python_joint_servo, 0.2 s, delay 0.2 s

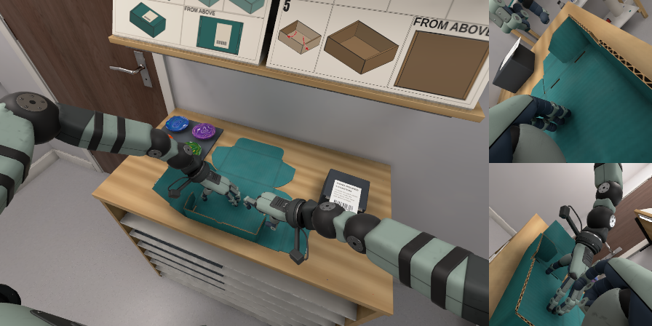R joints 99 47 52 109 2 -13 -102, 457 -57 88, 8 36 -93, 23 90 37, 33, tips 13 8 92, 13 70 92, 5 37 62, -8 34 55. L joints 97 30 51 90 17 -15 -101, 506 74 13, 3 -1 -100, -21 98 -2, 81, tips 13 8 102, 18 -89 104, 3 -90 104, -11 -90 102. Torso joints 783. Base. Camera 153 -125 645, 62 22 -75, 36 -93 2
right.servo_j([1.734, 0.824, 0.907, 1.904, 0.032, -0.227, -1.781])
right.gripper.move(0.033)
right.move_thumb(0.013, 0.008, 0.092)
right.move_index(0.013, 0.070, 0.092)
right.move_middle(0.005, 0.037, 0.062)
right.move_ring(-0.008, 0.034, 0.055)
left.servo_j([1.692, 0.525, 0.887, 1.565, 0.289, -0.261, -1.771])
left.gripper.move(0.081)
left.move_thumb(0.013, 0.008, 0.102)
left.move_index(0.018, -0.089, 0.104)
left.move_middle(0.003, -0.090, 0.104)
left.move_ring(-0.011, -0.090, 0.102)
torso.move(0.783)
base.move(0.000, 0.000, 0.000)

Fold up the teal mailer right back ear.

right.servo_j([1.753, 0.804, 0.904, 1.811, 0.083, -0.065, -1.634])
right.move_thumb(0.012, 0.008, 0.092)
left.servo_j([1.672, 0.500, 0.877, 1.535, 0.300, -0.265, -1.769])
left.move_thumb(0.013, 0.006, 0.103)
left.move_middle(0.002, -0.092, 0.106)
